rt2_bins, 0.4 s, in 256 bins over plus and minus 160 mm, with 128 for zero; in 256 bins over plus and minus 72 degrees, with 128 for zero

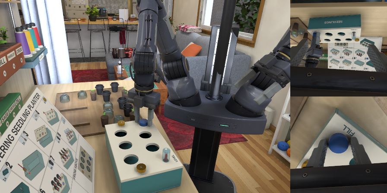R 405 -244 958, 0 0 -100, 17 99 0, 44. L 386 87 1123, 28 -62 -73, 91 40 0, 110. Base. Camera 1045 -21 1364, -86 -29 -41, -33 94 2

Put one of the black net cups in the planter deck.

0 124 125 144 128 128 128 148 128 128 128 128 128 128 0 128 128 128
